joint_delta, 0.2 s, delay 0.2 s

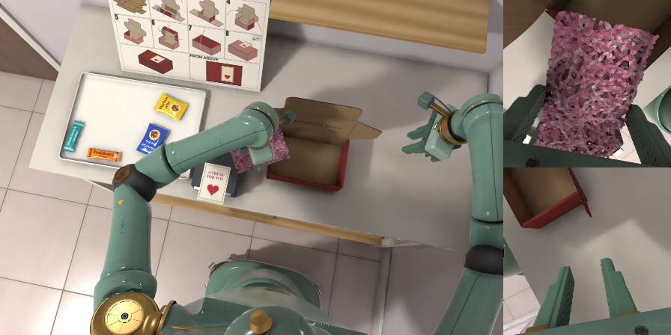R joints 62 32 -34 80 121 -138 8, 549 -234 1012, -1 30 -95, 97 -24 -8, 29. L joints 61 24 -59 97 109 -134 49, 475 119 937, 1 0 -100, -87 -49 0, 83. Torso joints 357. Base. Camera 217 68 1923, 21 5 -98, 21 -98 -1

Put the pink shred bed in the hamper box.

R498499501499498501498500 L506295500319393516282492 T501 B500500500
